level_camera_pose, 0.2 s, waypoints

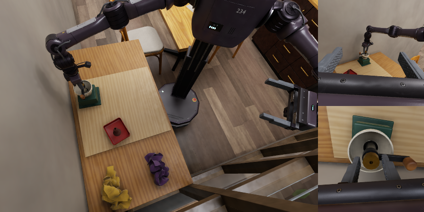R -365 841 479, 0 100 0, 47 0 -88, 41. L 369 390 207, -93 7 36, 35 -7 93, 110. Base. Camera 1852, 10 91 39, 99 -11 0
R409710370500600500547500412041 L592597302407507536535493593110 B500500500

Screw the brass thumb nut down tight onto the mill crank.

R409710370500600500582500442041
